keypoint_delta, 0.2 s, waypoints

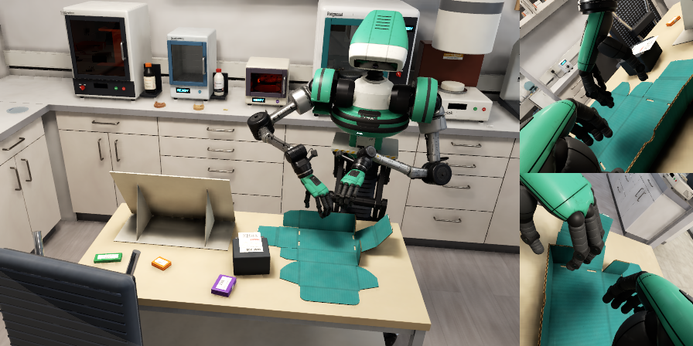R 235 858 1436, -3 100 2, 79 3 -61, 65, tips 15 7 124, 21 86 125, 4 87 125, -13 87 121, -28 89 109. L 339 863 1491, -15 94 -29, 52 33 79, 42, tips 15 -19 124, 21 -74 125, 4 -78 125, -12 -78 121, -28 -78 109. Base. Camera 1818, 1 45 89, 100 -3 0

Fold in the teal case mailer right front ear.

R483500504496500504503500498t500500500i500500501m500499500r500500500l500500500 L481516532490496478519490477t500498500i500502500m500504500r500504500l500504500 B500500500
